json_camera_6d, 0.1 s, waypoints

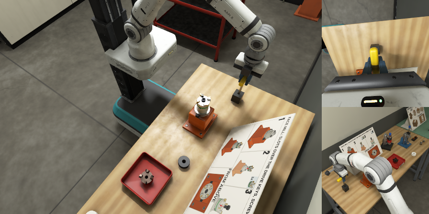R 351 -111 897, 7 53 84, 80 47 -37, 17. Base. Camera 864, -8 -53 -84
{"arm": {"position": [0.351, -0.111, 0.897], "rotation": [0.592, -0.703, 0.394, 0.803, 0.471, -0.366], "gripper": 0.017}, "base": [0.000, 0.000, 0.000]}

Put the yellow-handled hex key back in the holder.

{"arm": {"position": [0.351, -0.107, 0.902], "rotation": [0.597, -0.700, 0.392, 0.799, 0.475, -0.368], "gripper": 0.000}, "base": [0.000, 0.000, -0.001]}
